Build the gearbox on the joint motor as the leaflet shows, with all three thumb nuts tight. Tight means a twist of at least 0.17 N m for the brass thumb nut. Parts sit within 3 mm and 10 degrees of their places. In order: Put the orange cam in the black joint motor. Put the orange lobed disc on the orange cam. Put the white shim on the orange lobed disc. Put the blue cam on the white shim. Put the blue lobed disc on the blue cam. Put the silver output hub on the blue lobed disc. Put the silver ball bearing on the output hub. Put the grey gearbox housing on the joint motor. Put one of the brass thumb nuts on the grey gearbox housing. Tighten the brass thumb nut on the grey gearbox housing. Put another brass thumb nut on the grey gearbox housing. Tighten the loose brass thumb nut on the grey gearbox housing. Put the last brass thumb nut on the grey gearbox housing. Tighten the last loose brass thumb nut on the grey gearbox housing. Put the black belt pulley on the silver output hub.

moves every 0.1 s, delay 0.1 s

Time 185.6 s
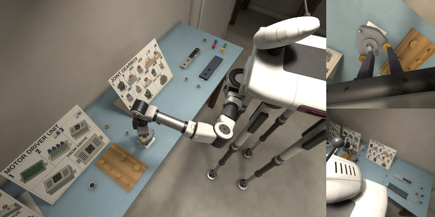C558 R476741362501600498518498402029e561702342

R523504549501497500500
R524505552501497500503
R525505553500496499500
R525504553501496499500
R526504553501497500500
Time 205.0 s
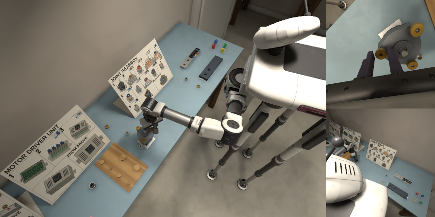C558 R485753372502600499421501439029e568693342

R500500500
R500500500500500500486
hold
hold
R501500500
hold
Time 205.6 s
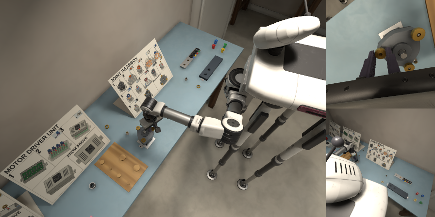C558 R485754372502600499422501437022e568693342

hold
R501500500501523500490
R501500500501546499500e498517494
R501500500501559499500
R501500500501560499500
R501500500501559499500
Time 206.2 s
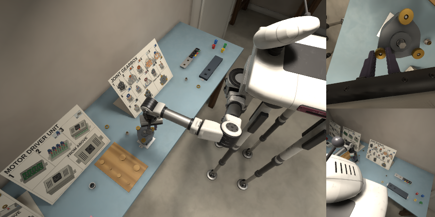C558 R485754372501600500400501504022e568699339

R501500500500559499500
R501500500500559499500
R501500500500559499500
R501500500501559499500
R500500500501559499500
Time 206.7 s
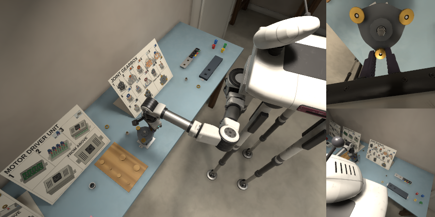C558 R485754372501600500444501583022e567704338

R500500500500559499500
R500500500500559500500
R500500500501559500500e501499500
R500500500501559499500
R500500501501559499500
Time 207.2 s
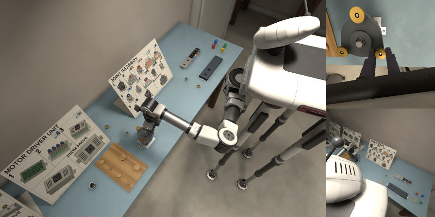C558 R485754372502600500552500585022e566708338

R500499501501559499500e499506499
R501499501501559500500e503495500
R501499501501559500500
R501499501501559499500
R501499501501559499500e497505500
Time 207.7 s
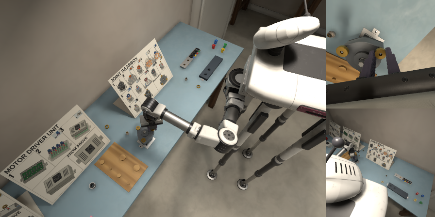C558 R485754372501600499600499499022e566709337

R501499501501560499500e500494501
R501499501500560499500
R501499501500559499500
R501499501500559499500e498505500
R501499501500559499500e500492502
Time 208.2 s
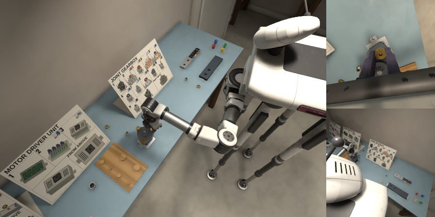C558 R485754372501600500549499413022e566710337

R501499501500555499515
R501499501500536499507
R501499501500515499500
hold
R501499500
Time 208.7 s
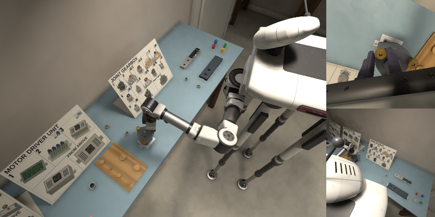C558 R485754372501600500498500400029e566709337

hold
R500500499500496500500
R500500500500477500500
R500500500500456500500
R500500500500444500500
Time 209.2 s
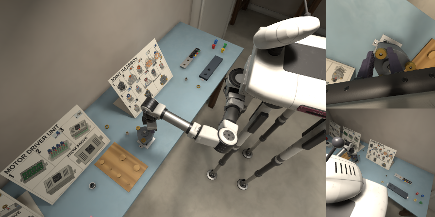C558 R485753372502600500529499404029e566708338

R500500500500441500500
R500500500499441500500
R500500500499441500500e503483504
R500500500500441500500
R500500500500441501500
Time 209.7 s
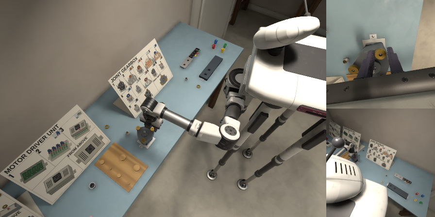C558 R485754372502600500597498476029e567700339

R500500500500441501500
R500500500499441500500e501493502
R500500500500441500500e500499500
R500500500500441500500
R500500500499441501500e501498500
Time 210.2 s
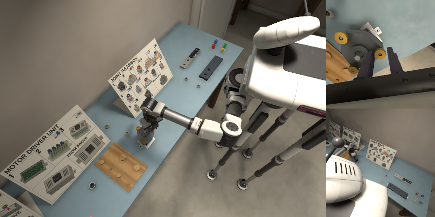C558 R485754372502600500570498571029e568696340

R500499500499441500500e500501500
R500500500500441500500e499502500
R500500500500441500500e500504499
R500500500499441501500
R500500500499441500500e501501499
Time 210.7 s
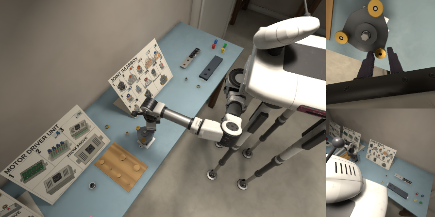C558 R485754372502600500474500597029e568697340

R500499500499441500500e499502499
R500501500500441500500
R499500500499441501500e501497501
R500500500499441500500e500500500
R500500500500441500500e500501500
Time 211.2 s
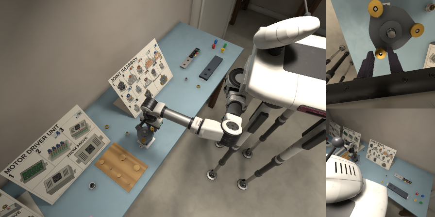C558 R485753372502600500404502527029e568697340

R500500500500441500500e500503499
R500500500499441500500
R500500500499445500500e501493502
R500500500500464500500
R500500500500485500500
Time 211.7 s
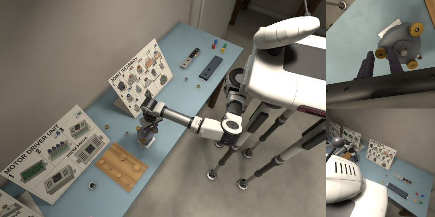C558 R485754372502600500420502439029e568695341

hold
R500499500500500500486
hold
R500500500
hold
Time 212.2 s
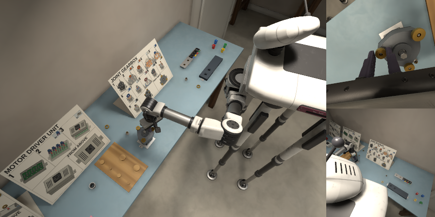C558 R485753372502600500422501437023e568695341

hold
hold
R500500501500523500500
R500500501500546500490
R501500501501559500500
R501500501501560500500
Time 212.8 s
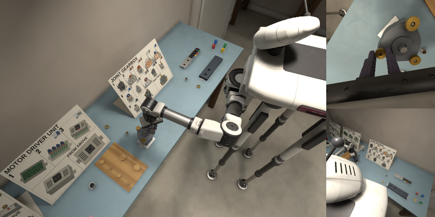C558 R485753372502600499401502483022e568698340

R501500501501560499500
R501500501501559499500
R501500501501559499500
R501500501501560499500
R501500501501560499500
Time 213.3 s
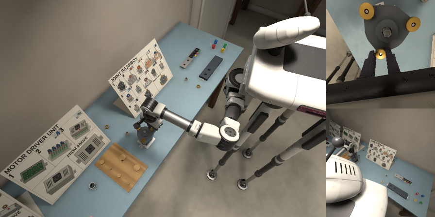C558 R485753372501600500435501576022e567705338

R501500501501560499500e496515498
R501500501501560500500
R501500501501560500500e500504499
R501500501501559499500e502496500
R501500500501559499500
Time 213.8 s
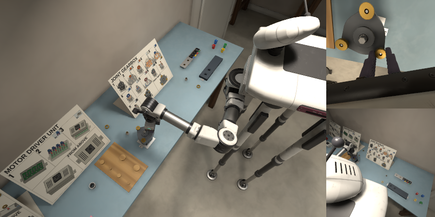C558 R485753372501600499523500597022e566709338

R501500500501560499500
R501500500501560499500e499502500
R501500500501559499500e501494501
R501500500501559499500
R501500500500559499500
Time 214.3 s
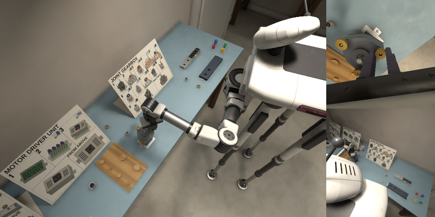C558 R485753372501600500596499529022e566708338

R501500500500559499500e499498501
R501500500500559499500e500495501
R501500500500559499500
R501500500500559499500
R501500500500559499500e500496501
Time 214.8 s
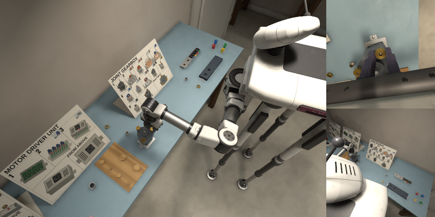C558 R485754372501600500574499433022e566709337

R501500500500559499500
R501500500500556499515e499498501
R501500500500536499507
R501500500500515499500
hold
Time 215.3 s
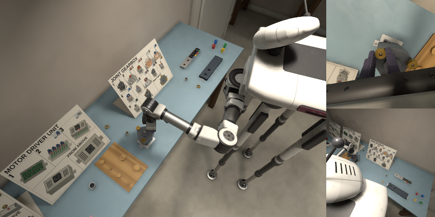C558 R485754372501600500499500400023e566709337

hold
hold
R499500500500496500500
R499500500499477500500
R500500500499455500500
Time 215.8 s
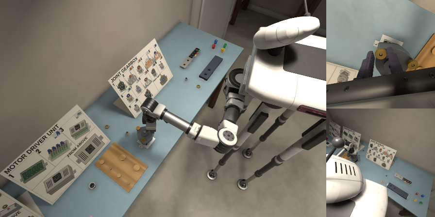C558 R485754372502600500510500401029e566709338

R500500500499443500500
R500500500500441501500
R500499500500441501500
R500500500500441500500
R500500500500441500500
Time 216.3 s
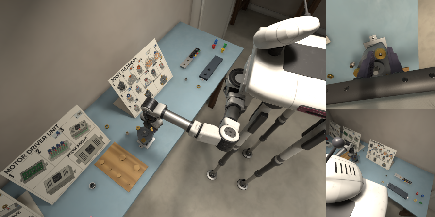C558 R485753372502600500585498448029e567704338

R500500500499441500500
R500499500499441500500
R500499501500441501500
R500500500500441501500e503496500
R500500500500441501500
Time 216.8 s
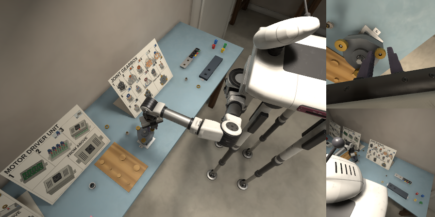C558 R485753372502600500583499556029e568697340

R500501500500441500500e500498501
R500500500499441500500e499503499
R500500500499441500500
R500500500500441500500e499501500
R500500500500441500500e499502500
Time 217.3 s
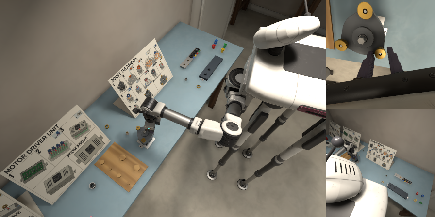C558 R485753372502600500505500600029e568697340

R500500500500441500500
R500499500499441501500e499501500
R500500500499441500500
R500501500499441500500e500500500
R500500499499441500500e500502499
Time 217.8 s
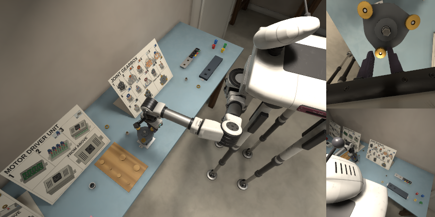C558 R485753372502600500411502546029e568696341

R501500500500441500500
R500500500500441500500e500501500
R499499500499441500500e500501500
R500501500499445500500
R500500500499464500500
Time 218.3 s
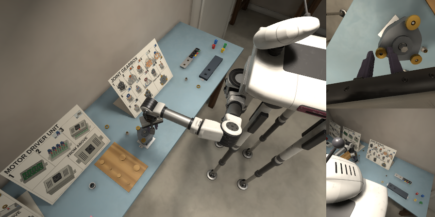C558 R485753372502600500410502456029e568697340

hold
hold
R499500500500500500486
hold
R500500500
hold
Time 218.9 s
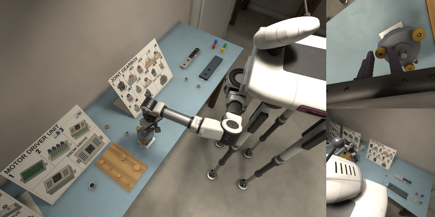C558 R485754372502600499422501437029e568695341

hold
hold
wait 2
R501500500501523500490
R501500500501546500500
R501500500501559500500e498518494
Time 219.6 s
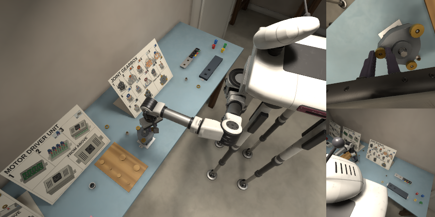C558 R485754372502600500407501463022e568697340

R501500500500560500500
R501500500500560499500
R501500500501560499500
R501500500501559499500
R501500500501559499500
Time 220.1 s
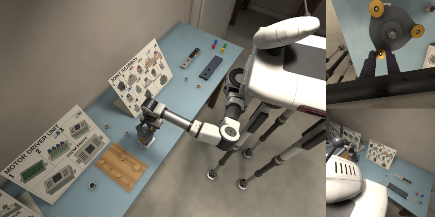C558 R485754372502600500421501562022e567704338

R501500500500559500500
R501499500500559500500
R501499500501559499500
R501499500501559499500e500500500
R501499500501559499500
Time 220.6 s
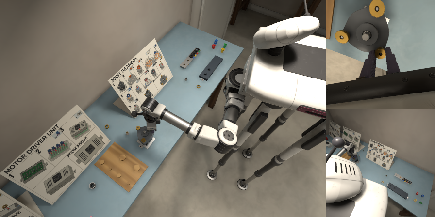C558 R485754372502600500513500599022e566709338

R501499500501559500500
R501499501501560499500e499506499
R501499501501559499500e501494501
R501499501501559499500
R501499500501559499500
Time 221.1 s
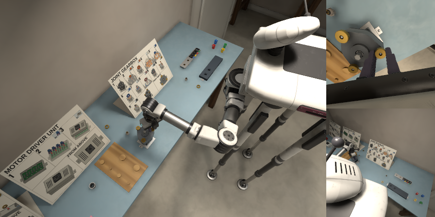C558 R485754372501600500592499539022e566709338

R501499501501559499500e498504500
R501499501500559499500e501493501
R501499501500559499500
R501499501500560499500
R501499501501560499500e498504500
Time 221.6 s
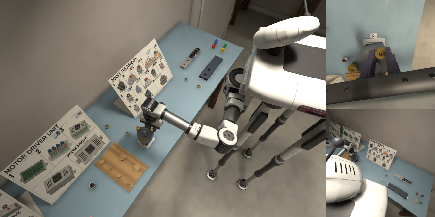C558 R485754372501600500580499440022e566710337

R501499501500559499500e501493501
R501499501500559499500
R501499501500555499514
R501499501500536499507
R501499501500515499500
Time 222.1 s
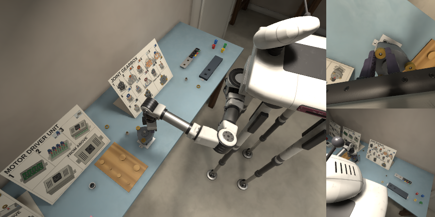C558 R485754372501600500504500400022e566710337

hold
R500500500500496500500
R500500499500477500500
R500500499500456500500
R500500500500444500500e503486502
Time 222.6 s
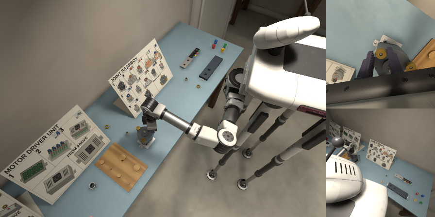C558 R485753372502600500528499404029e566709338

R500500500499442500500
R500500500499442500500
R500500500500442501500
R500500500500441501500
R500500500500441500500
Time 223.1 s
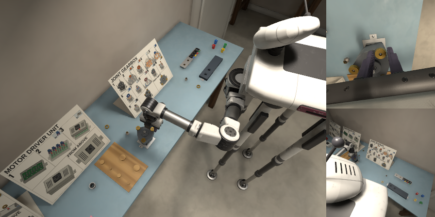C558 R485754372502600500593498464029e567703339

R500500500499442500500
R500500500500442500500
R500499500500442501500
R500499500500442501500e502498500
R500500500499442500500
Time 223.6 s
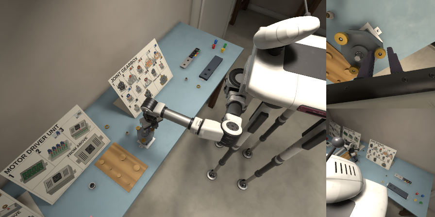C558 R485753372501600500572499569029e568696340

R500501500500442500500e499503499
R500500500499441500500e499502500
R500500500499441500500
R500500500499442500500e500503499
R500499500500442501500
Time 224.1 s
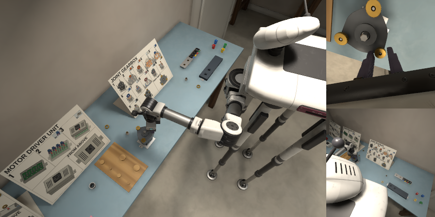C558 R485753372502600499478501598029e568696341

R500501500500442501500e501501499
R500499500499442500500e499501500
R500500500499442500500
R499500500500442500500e500500500
R500500500500441500500e500502499
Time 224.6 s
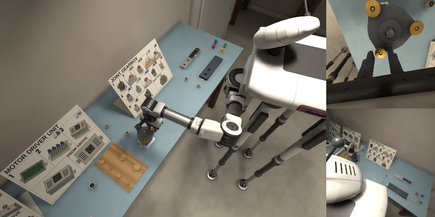C558 R485753372502600499409502542029e568697340

R500501500500441500500
R500500500499442500500e500498501
R500499500499446500500e501502499
R500500500500465500500
R500500500500485500500
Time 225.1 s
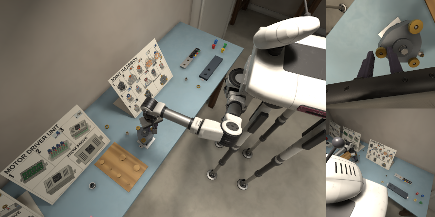C558 R485753372502600500417502445029e568697340

hold
R500500500500500500486
hold
hold
hold
hold
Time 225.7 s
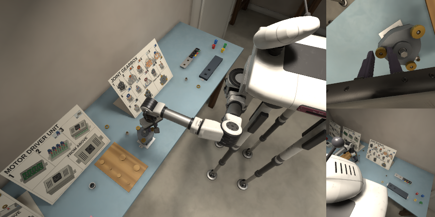C558 R485753372502600500418501443022e568696340

hold
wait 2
R501500500500523500490
R501500500500546500500
R501500500500558500500
R501500500500558499500e497517496
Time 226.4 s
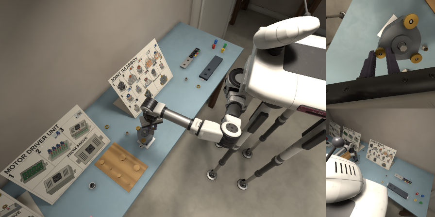C558 R485754372501600500401501489022e568700339

R501500500500559499500
R501500501501559499500
R501500501501559499500
R501500500501558499500
R501500500500558499500
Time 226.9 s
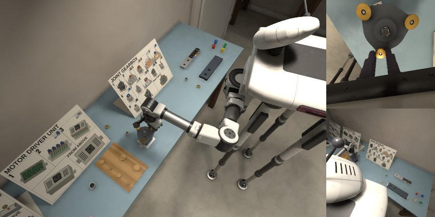C558 R485754372501600500440501580022e566707338

R501500500500558499500
R501500501501559499500e500499500
R501500500501559499500
R501500500501558499500
R501500500501558499500
